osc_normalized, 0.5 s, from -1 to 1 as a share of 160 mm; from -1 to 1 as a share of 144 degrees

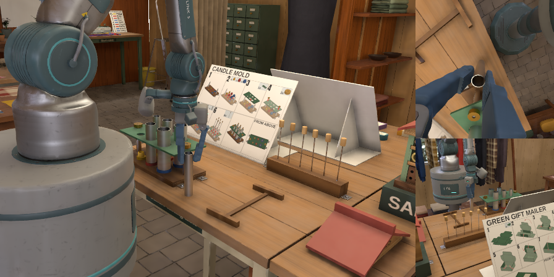R 337 181 111, 0 0 -100, -94 35 0, 23. Base. Camera 60 -791 522, 31 89 -33, 95 -32 3

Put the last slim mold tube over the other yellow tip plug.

[-0.012, 0.045, 0.370, 0.000, 0.000, 0.000, 0.99, 0.000, 0.000, 0.000]
